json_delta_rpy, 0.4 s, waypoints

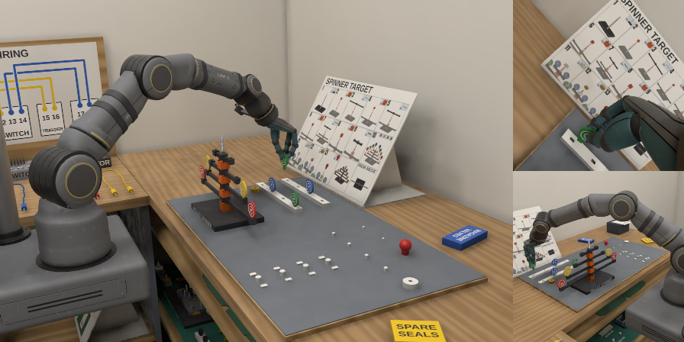R 631 241 94, 1 0 -100, 100 0 1, 0, tips 12 33 105, 21 44 106, 6 46 105. Base. Camera -5 -1045 487, 38 88 -29, 91 -41 -4

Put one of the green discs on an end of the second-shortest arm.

{"arm": {"position": {"x": -133.3, "y": -31.8, "z": 62.1}, "rotation": {"roll": 0.1, "pitch": 0.5, "yaw": 0.0}, "thumb": {"thumb_x": 2.0, "thumb_y": 14.0, "thumb_z": -5.0}, "index": {"index_x": -2.3, "index_y": -7.3, "index_z": -2.8}, "middle": {"middle_x": -0.6, "middle_y": -6.0, "middle_z": -2.9}}}
